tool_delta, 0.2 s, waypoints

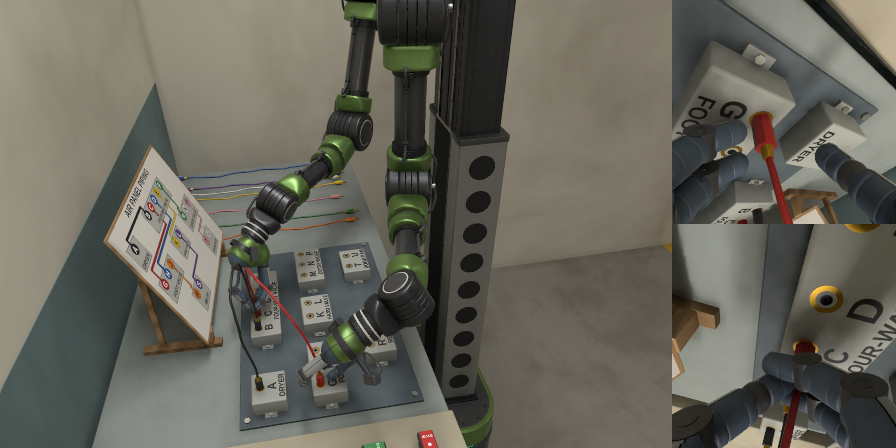R -229 752 855, -1 86 -51, 89 23 38, 0, tips 0 -2 141, 12 -5 142, -12 3 145. L -77 746 649, -51 84 16, -69 -30 -66, 43, tips 0 29 145, 12 -32 147, -12 -30 146. Base. Camera 822, -3 54 84, 100 6 0

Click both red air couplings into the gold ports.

R504505508499501500500t500499501i500505503m500501500 L501501501517499500497t500500500i500503500m500503500 B500500500
